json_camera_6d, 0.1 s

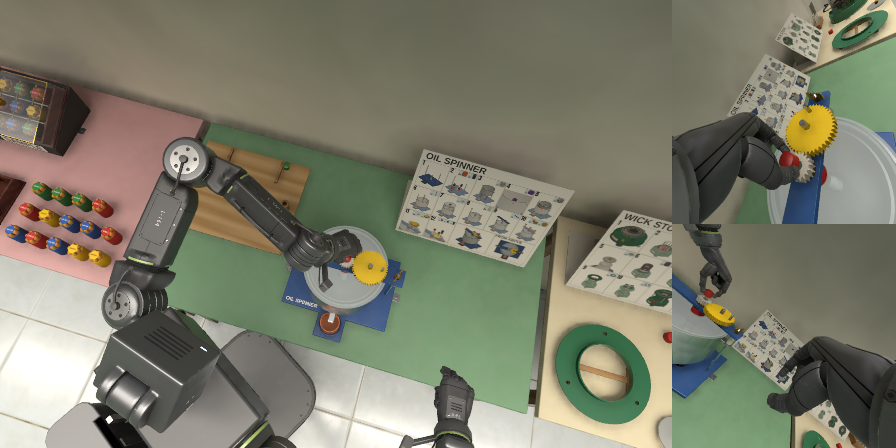R 217 324 856, 6 3 100, 27 -96 2, 15, tips 12 20 104, 13 59 106, 5 37 62, -8 34 55, -18 33 50. L 29 83 1025, 0 34 94, -89 43 -16, 9, tips 13 -24 104, 13 -54 105, 5 -38 54, -9 -35 48, -18 -34 44. Base. Camera 2055, 3 -36 -93
{"right": {"position": [0.217, 0.324, 0.856], "rotation": [-0.960, -0.272, 0.066, 0.274, -0.962, 0.015], "gripper": 0.015, "thumb": [0.012, 0.020, 0.104], "index": [0.013, 0.059, 0.106], "middle": [0.005, 0.037, 0.062], "ring": [-0.008, 0.034, 0.055], "little": [-0.018, 0.033, 0.050]}, "left": {"position": [0.029, 0.083, 1.025], "rotation": [0.456, 0.836, -0.305, -0.890, 0.426, -0.160], "gripper": 0.009, "thumb": [0.013, -0.024, 0.104], "index": [0.013, -0.054, 0.105], "middle": [0.005, -0.038, 0.054], "ring": [-0.009, -0.035, 0.048], "little": [-0.018, -0.034, 0.044]}, "base": [0.000, 0.000, 0.000]}

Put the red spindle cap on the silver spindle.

{"right": {"position": [0.217, 0.324, 0.856], "rotation": [-0.960, -0.272, 0.067, 0.274, -0.962, 0.015], "gripper": 0.015, "thumb": [0.012, 0.020, 0.104], "index": [0.013, 0.059, 0.105], "middle": [0.005, 0.037, 0.062], "ring": [-0.008, 0.034, 0.055], "little": [-0.018, 0.033, 0.049]}, "left": {"position": [0.029, 0.084, 1.027], "rotation": [0.455, 0.836, -0.305, -0.890, 0.426, -0.162], "gripper": 0.000, "thumb": [0.013, -0.029, 0.103], "index": [0.014, -0.049, 0.104], "middle": [0.005, -0.038, 0.054], "ring": [-0.009, -0.035, 0.048], "little": [-0.018, -0.034, 0.044]}, "base": [0.000, 0.000, 0.000]}
